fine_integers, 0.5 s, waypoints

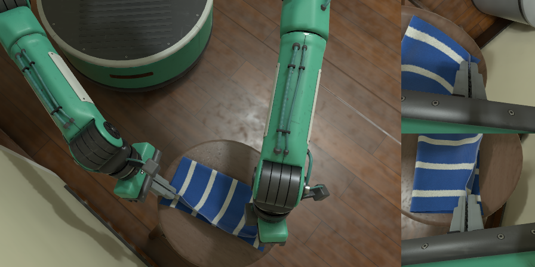R 711 124 483, 34 55 -76, 92 -34 17, 2. L 812 317 484, 35 -1 -94, 94 -3 35, 2. Camera 831 187 1299, -29 2 -96, 7 100 0
71073,12450,48272,-21960,-16375,-9347,184,81171,31697,48407,20600,19849,3608,187

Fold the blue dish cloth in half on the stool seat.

71136,12397,48237,-21970,-16371,-9319,1984,81160,31768,48386,20562,19892,3582,1987
